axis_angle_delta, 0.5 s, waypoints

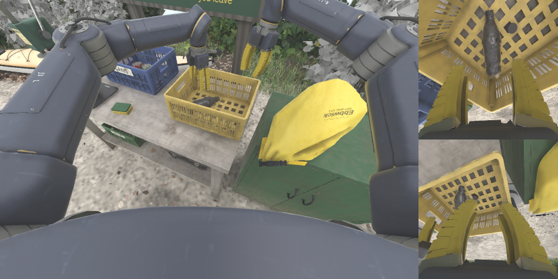R 695 -162 1126, -7 14 -99, -74 -67 -5, 46. L 706 70 1055, 4 2 -100, -86 -51 -5, 88. Camera 91 2 1473, 56 2 -83, 3 -100 0

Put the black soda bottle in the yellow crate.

right position: 0.0 0.0 0.0; gripper: 4.6
left position: 0.0 -0.1 9.1; rotation: 0.38 0.92 0.11 0.3; gripper: 8.8
